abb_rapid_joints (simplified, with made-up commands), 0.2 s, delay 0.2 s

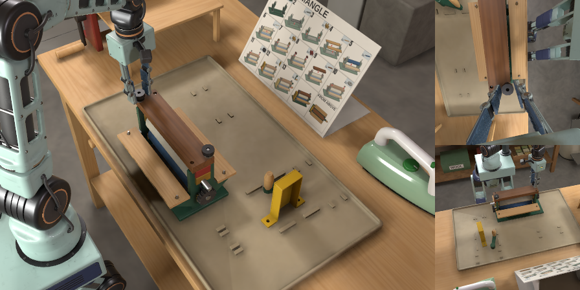R joints -30 6 2 111 0 63 111, 370 210 227, 0 0 -100, -98 -19 0, 35. Torso joints 368. Base. Camera -9 -695 1112, 37 55 -75, 83 -56 0
MoveAbsJ [-29.7,6.1,2.2,111.2,-0.4,62.6,110.9], v10, fine, tool0;
g_MoveTo 35.0;
Set_torso [368.3];
Set_base [0.0,0.0,0.0];

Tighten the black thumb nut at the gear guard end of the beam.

MoveAbsJ [-26.5,6.1,5.6,111.3,-0.7,62.6,61.2], v80, fine, tool0;
Set_base [-0.1,0.1,0.0];
